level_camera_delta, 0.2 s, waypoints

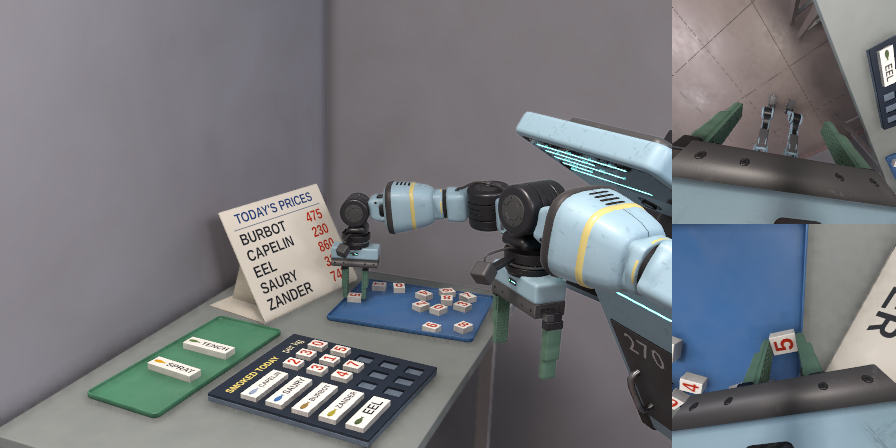R 49 716 1841, 0 100 0, -99 0 16, 33. L 264 492 1043, 0 100 0, -34 0 94, 110. Base. Camera 741, 0 28 96, 100 0 0

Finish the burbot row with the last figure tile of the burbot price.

R500486500500500500494 B500500500
